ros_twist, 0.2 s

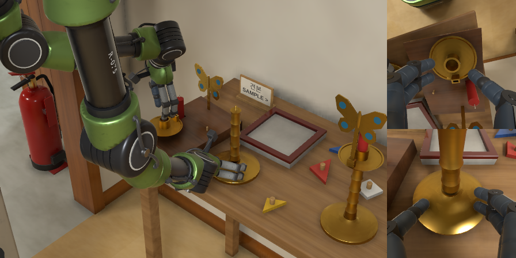R 534 -85 791, 83 1 -56, 9 -99 10, 65, tips 0 -42 145, 12 40 146, -12 40 147. L 515 128 874, -2 -6 -100, 32 94 -6, 48, tips 0 33 146, 12 -32 147, -12 -32 146. Base. Camera -368 -902 1823, 55 58 -60, 71 -70 -2

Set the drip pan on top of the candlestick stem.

right_twist: {linear: {x: 0.000, y: 0.000, z: 0.000}, angular: {x: 0.00, y: 0.00, z: 0.00}}
right_gripper: {position: 0.071}
right_thumb: {thumb_x: 0.000, thumb_y: 0.000, thumb_z: 0.000}
right_index: {index_x: 0.000, index_y: 0.000, index_z: 0.000}
right_middle: {middle_x: 0.000, middle_y: 0.000, middle_z: 0.000}
left_twist: {linear: {x: 0.001, y: 0.001, z: -0.007}, angular: {x: 0.00, y: 0.00, z: 0.00}}
left_gripper: {position: 0.047}
left_thumb: {thumb_x: 0.000, thumb_y: -0.005, thumb_z: 0.000}
left_index: {index_x: 0.000, index_y: 0.006, index_z: 0.000}
left_middle: {middle_x: 0.000, middle_y: 0.009, middle_z: 0.003}
cmd_vel: {linear: {x: 0.000, y: 0.000}, angular: {z: 0.00}}
